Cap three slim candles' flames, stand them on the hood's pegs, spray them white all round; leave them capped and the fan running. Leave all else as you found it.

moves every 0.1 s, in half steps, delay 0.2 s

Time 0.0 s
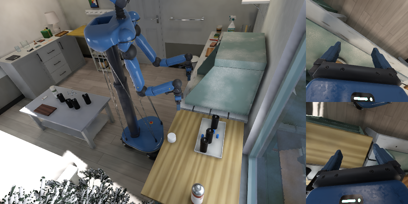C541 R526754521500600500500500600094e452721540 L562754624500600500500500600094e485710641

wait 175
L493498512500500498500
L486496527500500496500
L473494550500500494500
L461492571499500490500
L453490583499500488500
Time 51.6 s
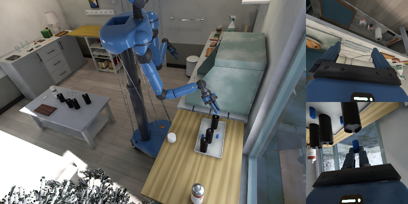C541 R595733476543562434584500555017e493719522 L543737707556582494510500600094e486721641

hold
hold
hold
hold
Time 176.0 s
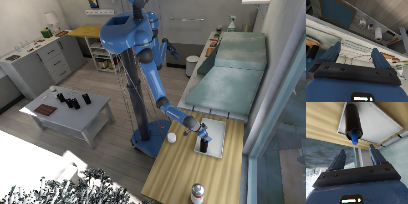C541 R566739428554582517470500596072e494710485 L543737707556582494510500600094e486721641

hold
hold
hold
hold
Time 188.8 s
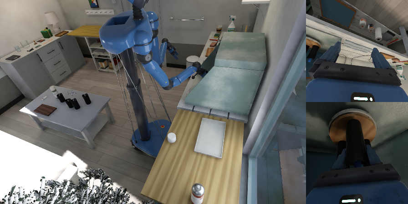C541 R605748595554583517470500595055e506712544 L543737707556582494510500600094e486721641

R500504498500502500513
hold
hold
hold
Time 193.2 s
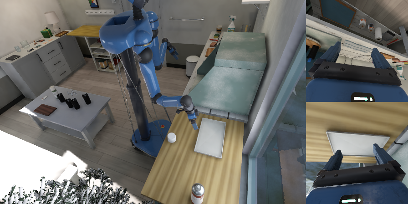C541 R552743459529596498507500600094e483720512 L543737707556582494510500600094e486721641

hold
B500499500
B498494501
B495487503
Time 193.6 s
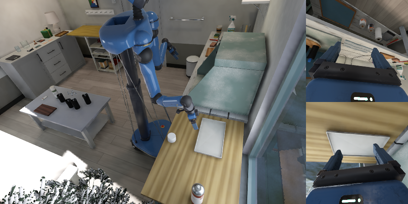C541 R552744459529596498507500600094e483720512 L543737707556582494510500600094e486721641

B492478505
B489470507
B486464508
B485460509
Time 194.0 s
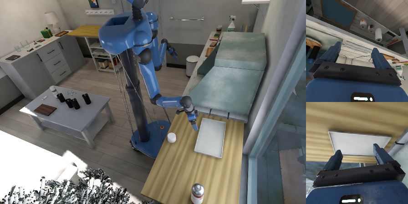C541 R551743455529596498506501600094e480720504 L539737702556583495509501600094e481721633

B485457510
B484456511
B484457511
B485459510
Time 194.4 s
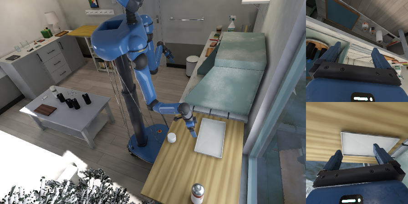C541 R545743439529596499503500600094e474720487 L526737686557582497506500600094e470721616

B486462508
B488467507
B490474506
B493481505
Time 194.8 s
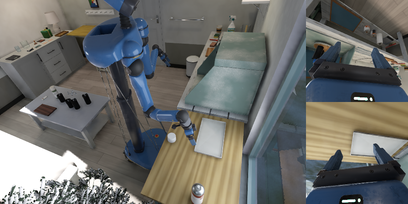C541 R541744424529596500500500600094e468720471 L515736670557582498503500600094e462721600

B496490503
hold
hold
hold
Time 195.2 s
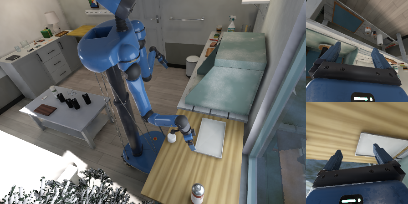C541 R539744418530596501499500600094e467720466 L510736664557582499501500600094e459721595

hold
hold
hold
hold
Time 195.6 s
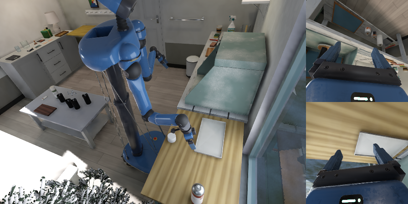C541 R540743420529596500499500600094e467720466 L511737665556583499501500600094e459721595

hold
hold
hold
hold
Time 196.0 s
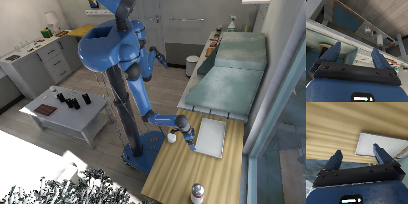C541 R540744419529596500499500600094e467720466 L511737665557582499501500600094e459721595

hold
hold
hold
hold
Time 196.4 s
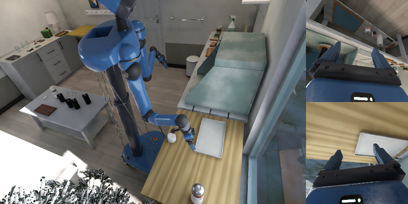C541 R540744419529596500499500600094e467720466 L511737665557582499501500600094e459721595

hold
hold
hold
hold
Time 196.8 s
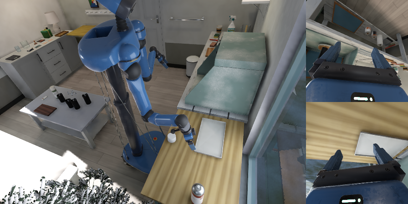C541 R540744419529596500499500600094e467720466 L511737665557582499501500600094e459721595

hold
hold
hold
hold
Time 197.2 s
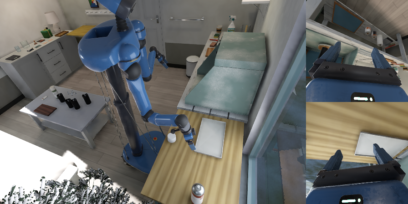C541 R540744419529596500499500600094e467720466 L511737665557582499501500600094e459721595

hold
hold
hold
hold
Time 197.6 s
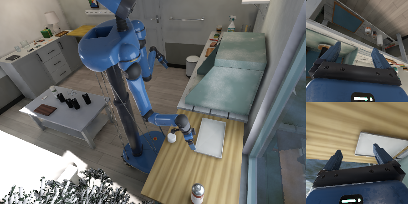C541 R540744419529596500499500600094e467720466 L511737665557582499501500600094e459721595

hold
hold
hold
R495500486500502502500
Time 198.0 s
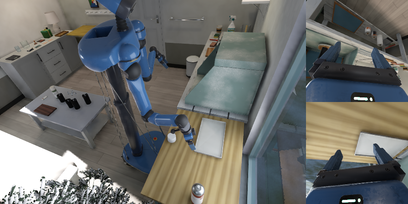C541 R540744419529596500499500600094e467720466 L511737665557582499501500600094e459721595

R489500469500506504500
R481500443500510506500
R474500422501514508500
R469500408501516510500
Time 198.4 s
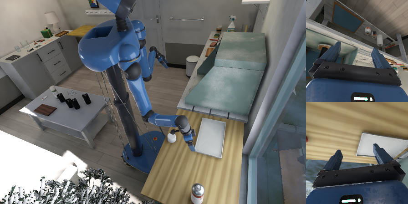C541 R538744414527596500502500600094e469719463 L511737665557582499501500600094e459721595

R464500403501516512500
R462498403501516512500
R462496403501516512500
R462494403503516514500
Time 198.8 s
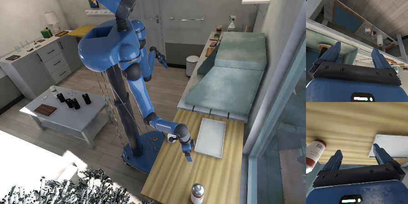C541 R531744394520598498514499599094e474716451 L511737665557582499501500600094e459721595

R466494404503516514500
R472490402501516512500
R478488401501516512500
R488484405503512512500
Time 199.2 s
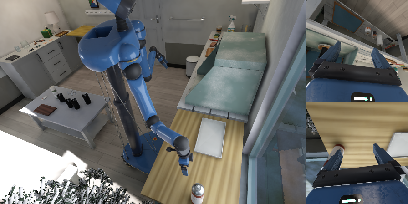C541 R523743372510600499526499597094e478708436 L511737665557582499501500600094e459721595

R499482414503510510500
R507484439501508508500
R509488465498504506500
R507492485
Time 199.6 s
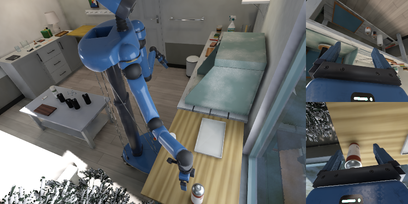C541 R521740354502600501534499594094e483698423 L511737665557582499501500600094e459721595

hold
hold
R500500500
hold
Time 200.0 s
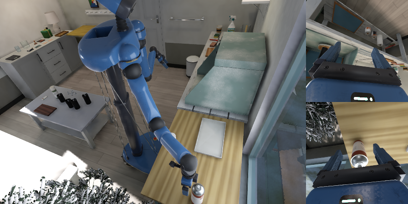C541 R522738349500600500536500593094e485694419 L511737665557582499501500600094e459721595

hold
hold
hold
hold
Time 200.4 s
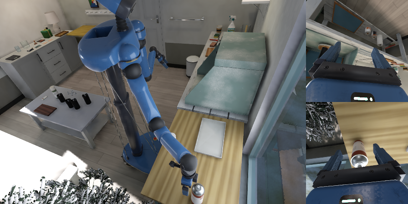C541 R522738349500600500536500593094e485694419 L511737665557582499501500600094e459721595

hold
hold
hold
hold
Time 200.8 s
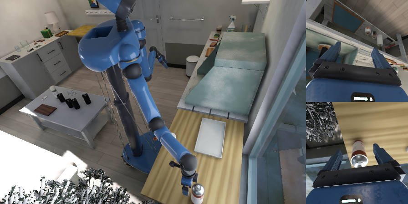C541 R522738349500600500536500593094e485694419 L511737665557582499501500600094e459721595

hold
hold
hold
hold
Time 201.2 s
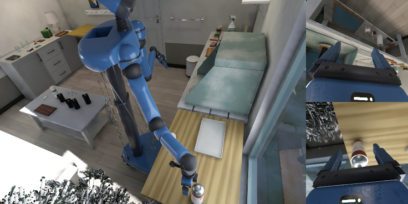C541 R522738349500600500536500593094e485694419 L511737665557582499501500600094e459721595

hold
hold
hold
hold
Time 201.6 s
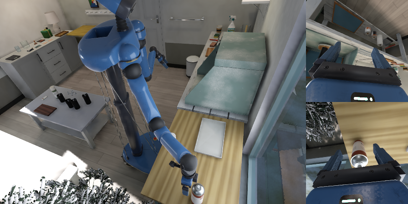C541 R522738349500600500536500593094e485694419 L511737665557582499501500600094e459721595

hold
hold
hold
R510504495
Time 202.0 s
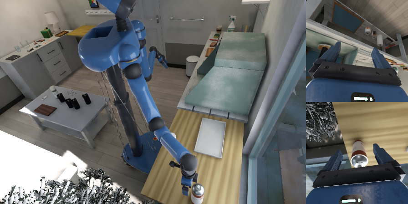C541 R522738349500600500536500593094e485694419 L511737665557582499501500600094e459721595

R519512492
R535524485
R547534480500500500492
R547540480
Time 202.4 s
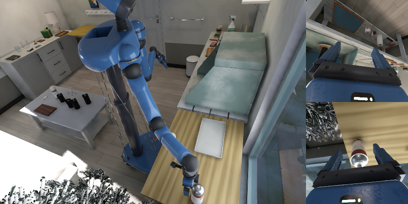C541 R525740348500600500536500593094e488690417 L511737665557582499501500600094e459721595

R539542485500500498490
R525534490
R512522495500500500496
R504512498
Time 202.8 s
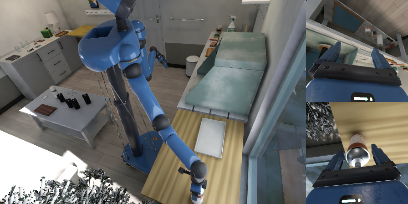C541 R535749344500600501536499593084e494681412 L511737665556583499501500600094e459721595

R502504500
R500502500
hold
hold
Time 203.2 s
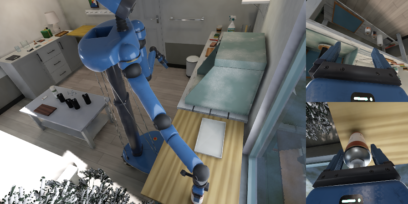C541 R536752344500600501536499593080e495679410 L511737665557582499501500600094e459721595

R500500500500500500460
R500500500500500500460
R500498500500500500460
hold
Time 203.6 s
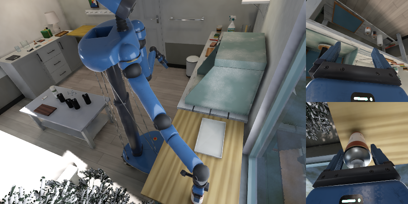C541 R536752344500600501536500593080e495678410 L511737665557582499501500600094e459721595

R500500500500500500460
R500500500500500500490
R500500500500500500490
R500500500500500500490
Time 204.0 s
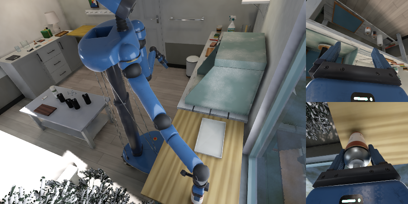C541 R536752344500600501536500593068e495678410 L511737665557582499501500600094e459721595

hold
hold
hold
hold
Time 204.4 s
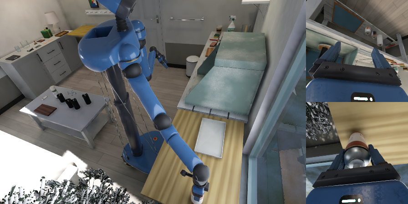C541 R536752344500600501536500593068e495678410 L511737665557582499501500600094e459721595

hold
hold
hold
hold
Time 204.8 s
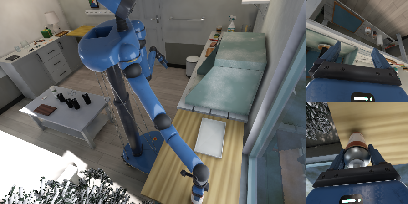C541 R536752344500600501536500593068e495678410 L511737665557582499501500600094e459721595

hold
hold
hold
hold
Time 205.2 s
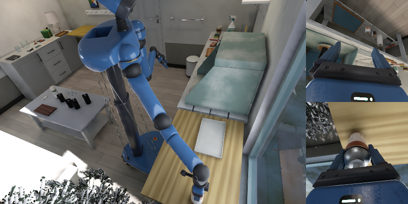C541 R536752344500600501536500593068e495678410 L511737665557582499501500600094e459721595

hold
hold
hold
hold
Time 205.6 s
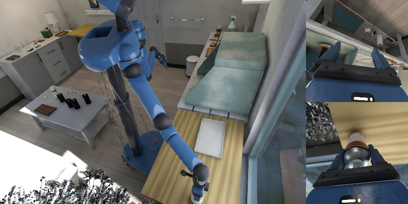C541 R536752344500600501536500593068e495678410 L511737665557582499501500600094e459721595

hold
hold
hold
hold
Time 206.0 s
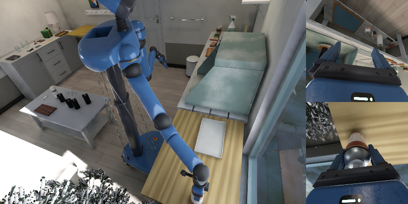C541 R536752344500600501536500593068e495678410 L511737665557582499501500600094e459721595

hold
hold
hold
hold
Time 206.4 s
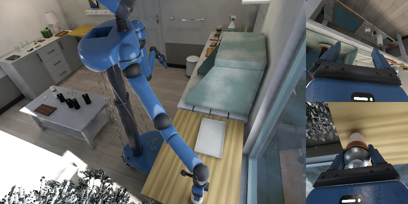C541 R536752344500600501536500593068e495678410 L511737665557582499501500600094e459721595

hold
hold
hold
hold
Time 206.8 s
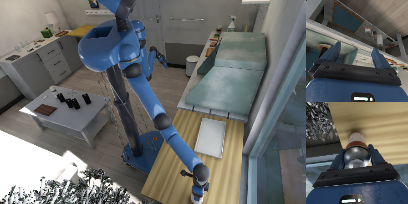C541 R536752344500600501536500593068e495678410 L511737665557582499501500600094e459721595

hold
hold
hold
hold
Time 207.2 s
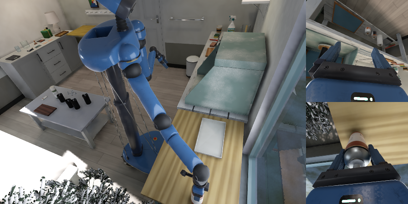C541 R536752344500600501536500593068e495678410 L511737665557582499501500600094e459721595

hold
hold
hold
hold
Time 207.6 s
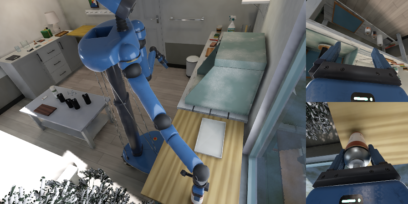C541 R536752344500600501536500593068e495678410 L511737665557582499501500600094e459721595

hold
hold
hold
hold
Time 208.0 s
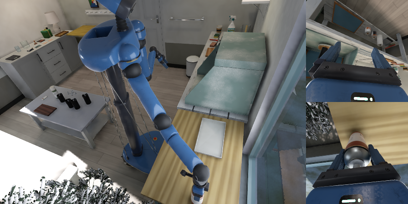C541 R536752344500600501536500593068e495678410 L511737665557582499501500600094e459721595

hold
hold
hold
hold
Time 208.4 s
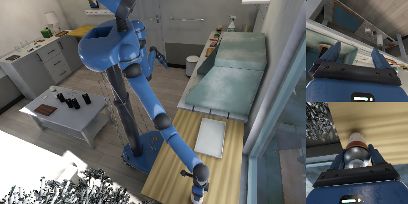C541 R536752344500600501536500593068e495678410 L511737665557582499501500600094e459721595

hold
hold
hold
hold
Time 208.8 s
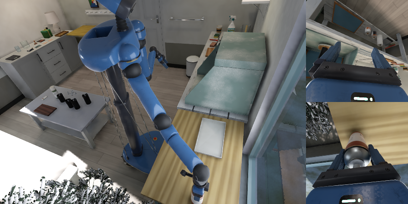C541 R536752344500600501536500593068e495678410 L511737665557582499501500600094e459721595

hold
R498490502
R498476502
R500450498
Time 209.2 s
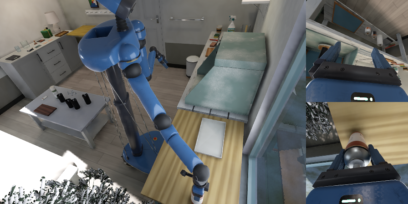C541 R536752344500600501536500593068e494679411 L511737665557582499501500600094e459721595

R502430498
R500412500
R500406500
R500414500
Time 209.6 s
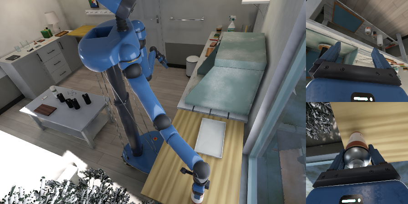C541 R536741343500600501536499593068e494681412 L511737664556583499501500600094e459721595

R500426500
R500444502
R498464502
hold
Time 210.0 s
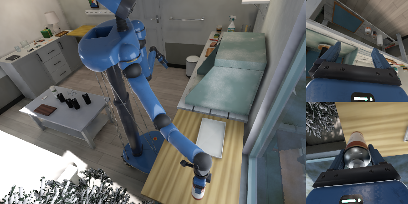C541 R536723343500600500536500593067e495678410 L511737665557582499501500600094e459721595

R498492500498500498500
hold
R500496502500500500500
hold
